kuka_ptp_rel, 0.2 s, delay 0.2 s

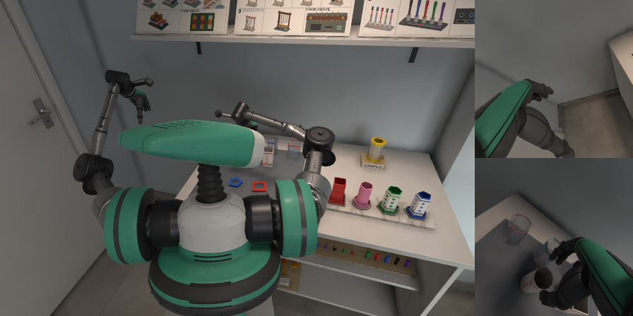R joints 116 28 -90 83 61 -84 75, 681 -99 124, 0 1 -100, 95 -32 0, 56, tips 15 11 124, 24 82 125, 6 82 125, -10 40 66, -21 39 59. L joints 105 43 -42 73 58 -98 15, 669 328 287, 0 0 -100, -100 0 0, 96, tips 15 12 123, 21 -106 124, 4 -106 125, -13 -107 122, -28 -104 102. Torso joints 115. Base. Camera -359 -80 784, 81 2 -59, -2 -100 -5

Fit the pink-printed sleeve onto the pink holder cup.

R: PTP_REL {A1 -1.70, A2 0.15, A3 -0.53, A4 0.45, A5 -1.51, A6 1.12, A7 1.07}
R: GRIP(56.0)
